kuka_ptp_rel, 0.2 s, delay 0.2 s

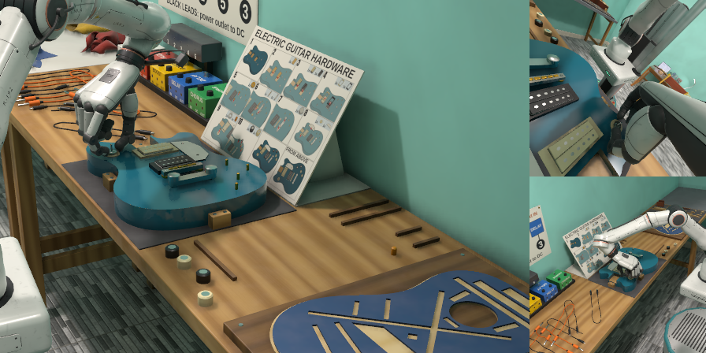R joints -43 41 71 -44 139 140, 419 357 849, -6 -4 -100, -87 -49 7, 9, tips 24 45 155, 25 89 157, 9 61 105, -14 57 94, -31 55 84. Torso joints 381. Base. Camera 3 -1236 1520, 40 82 -41, 90 -43 2

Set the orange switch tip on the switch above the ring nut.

PTP_REL {A1 0.10, A2 -0.76, A3 -0.83, A4 -2.49, A5 3.28, A6 -2.35}
GRIP(6.7)
SET_thumb({thumb_x -0.1, thumb_y 1.9, thumb_z 0.0})
SET_index({index_x 0.5, index_y -2.6, index_z -0.6})
